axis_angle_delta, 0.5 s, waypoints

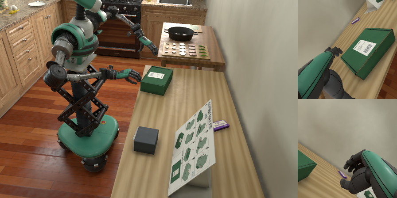R 466 -181 161, 76 11 -64, 63 9 77, 27, tips 14 26 124, 21 68 126, 3 67 126, -13 68 122, -28 70 109. L 449 220 168, 15 -8 -99, -86 48 -17, 96, tips 16 36 106, 21 -130 107, 4 -130 109, -13 -131 104, -30 -124 85. Base. Camera 742 -1461 935, -12 81 -57, 98 18 5

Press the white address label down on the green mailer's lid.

right position: 0.0 0.0 0.0; rotation: -0.16 -0.12 0.98 0.2; gripper: 2.7; thumb: 0.0 0.0 0.0; index: 0.0 0.0 0.0; middle: 0.0 0.0 0.0; ring: 0.0 0.0 0.0; little: 0.0 0.0 0.0
left position: 0.9 7.4 2.3; rotation: -0.07 -0.03 -1.00 11.2; thumb: 0.0 0.0 0.0; index: 0.0 0.0 0.0; middle: 0.0 0.1 0.0; ring: 0.0 0.0 0.0; little: 0.0 -0.1 -0.1
base: 0.0 0.0 0.0
